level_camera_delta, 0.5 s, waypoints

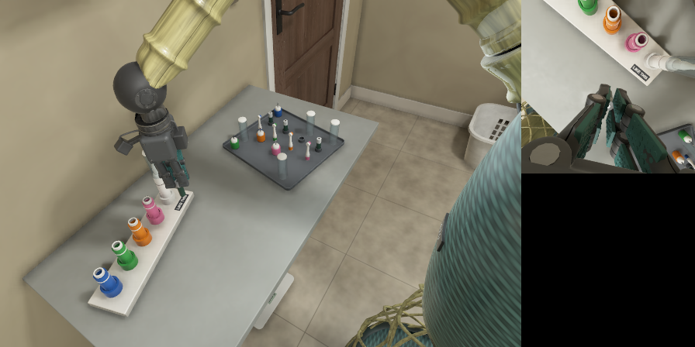R -227 521 498, 1 100 1, -9 -1 100, 8. Base. Camera 724, -5 72 69, 100 7 0

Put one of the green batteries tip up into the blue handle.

R365487359500536501492 B500500500
